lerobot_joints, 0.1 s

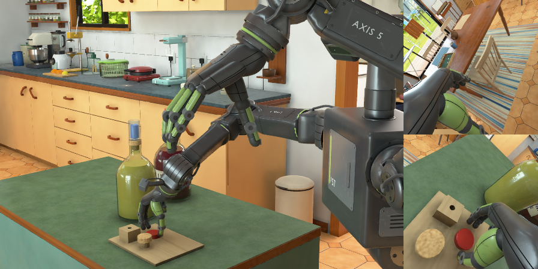R joints 90 56 -110 101 -131 80 -70, 514 -365 33, 0 0 -100, 58 -81 0, 54, tips 15 13 124, 24 82 126, 6 82 125, -10 40 66, -21 39 59. L joints -6 123 40 91 114 -83 22, 421 372 463, 0 0 -100, -100 0 0, 96, tips 15 12 123, 21 -106 124, 4 -106 125, -13 -107 122, -28 -104 102. Torso joints 396. Base. Camera 506 1123 643, -9 -97 -22, -100 9 -2
{"right_j1.pos": 90.1, "right_j2.pos": 56.4, "right_j3.pos": -109.8, "right_j4.pos": 101.2, "right_j5.pos": -131.0, "right_j6.pos": 80.1, "right_j7.pos": -70.4, "right_grip.pos": 57, "right_thumb_x.pos": 15.3, "right_thumb_y.pos": 12.9, "right_thumb_z.pos": 124.4, "right_index_x.pos": 23.6, "right_index_y.pos": 82.5, "right_index_z.pos": 125.6, "right_middle_x.pos": 6.1, "right_middle_y.pos": 82.2, "right_middle_z.pos": 125.4, "right_ring_x.pos": -9.8, "right_ring_y.pos": 40.2, "right_ring_z.pos": 65.7, "right_little_x.pos": -21.1, "right_little_y.pos": 38.7, "right_little_z.pos": 59.1, "left_j1.pos": -6.1, "left_j2.pos": 123.2, "left_j3.pos": 40.5, "left_j4.pos": 90.7, "left_j5.pos": 113.7, "left_j6.pos": -82.6, "left_j7.pos": 21.8, "left_grip.pos": 100, "left_thumb_x.pos": 15.0, "left_thumb_y.pos": 12.0, "left_thumb_z.pos": 123.1, "left_index_x.pos": 21.1, "left_index_y.pos": -105.6, "left_index_z.pos": 124.2, "left_middle_x.pos": 4.0, "left_middle_y.pos": -106.2, "left_middle_z.pos": 125.3, "left_ring_x.pos": -12.6, "left_ring_y.pos": -106.9, "left_ring_z.pos": 121.5, "left_little_x.pos": -28.2, "left_little_y.pos": -104.4, "left_little_z.pos": 102.2, "t1.pos": 395.7, "forward.pos": 0.0, "left.pos": 0.0, "turn_left.pos": 0.0}

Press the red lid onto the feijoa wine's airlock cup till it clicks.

{"right_j1.pos": 89.1, "right_j2.pos": 56.0, "right_j3.pos": -110.1, "right_j4.pos": 100.7, "right_j5.pos": -131.8, "right_j6.pos": 79.3, "right_j7.pos": -69.6, "right_grip.pos": 57, "right_thumb_x.pos": 15.3, "right_thumb_y.pos": 12.0, "right_thumb_z.pos": 124.4, "right_index_x.pos": 23.7, "right_index_y.pos": 82.5, "right_index_z.pos": 125.6, "right_middle_x.pos": 6.1, "right_middle_y.pos": 81.7, "right_middle_z.pos": 125.4, "right_ring_x.pos": -9.9, "right_ring_y.pos": 40.2, "right_ring_z.pos": 65.8, "right_little_x.pos": -20.7, "right_little_y.pos": 38.9, "right_little_z.pos": 58.4, "left_j1.pos": -6.1, "left_j2.pos": 123.2, "left_j3.pos": 40.5, "left_j4.pos": 90.7, "left_j5.pos": 113.7, "left_j6.pos": -82.6, "left_j7.pos": 21.8, "left_grip.pos": 100, "left_thumb_x.pos": 15.0, "left_thumb_y.pos": 11.9, "left_thumb_z.pos": 123.1, "left_index_x.pos": 21.1, "left_index_y.pos": -105.6, "left_index_z.pos": 124.2, "left_middle_x.pos": 4.0, "left_middle_y.pos": -106.2, "left_middle_z.pos": 125.3, "left_ring_x.pos": -12.6, "left_ring_y.pos": -106.9, "left_ring_z.pos": 121.5, "left_little_x.pos": -28.2, "left_little_y.pos": -104.3, "left_little_z.pos": 102.2, "t1.pos": 395.7, "forward.pos": -0.1, "left.pos": 0.0, "turn_left.pos": 0.0}
